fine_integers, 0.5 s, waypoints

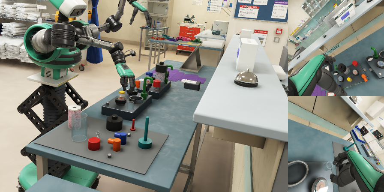R 483 -170 144, 0 0 -100, 78 -63 0, 30, tips 15 25 124, 24 69 125, 6 70 125, -10 40 66, -22 39 60. L 426 252 447, 0 0 -100, -100 0 0, 96, tips 15 12 123, 21 -106 124, 4 -106 125, -13 -107 122, -28 -104 102. Base. Camera 818 -1459 575, -18 93 -33, 97 21 8
48285,-17039,14399,-28345,-13526,65,2979,1484,2453,12393,2376,6905,12525,610,6959,12532,-1016,4041,6580,-2172,3944,5996,42626,25221,44690,-22213,22169,42,9600,1507,1201,12308,2108,-10567,12423,399,-10620,12530,-1252,-10690,12154,-2813,-10441,10220,0,0,0

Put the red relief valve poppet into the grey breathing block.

53925,-28152,13077,-26523,-16878,19,1544,1539,3059,12297,2352,6393,12476,609,6388,12433,-1016,4041,6481,-2072,3945,5847,42644,25222,44639,-22228,22213,11,9600,1507,1201,12308,2108,-10566,12423,399,-10619,12530,-1252,-10691,12154,-2813,-10441,10220,-3,-2,-2
